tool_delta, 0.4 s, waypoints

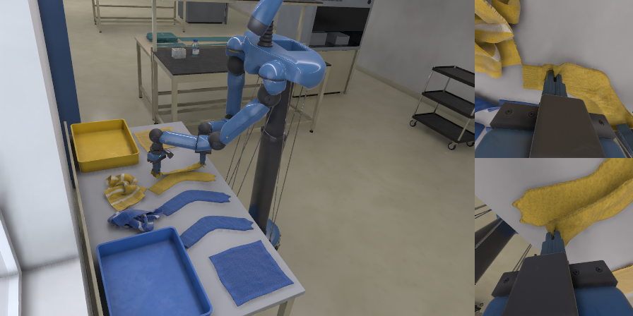R -82 1144 1714, 0 100 1, -100 0 -2, 4. L -325 1145 1589, 0 100 0, 56 0 83, 4. Base. Camera 2045, 6 54 84, 99 -11 0

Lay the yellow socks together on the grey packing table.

R496502500500501500502 L504503500500499500502 B498526512
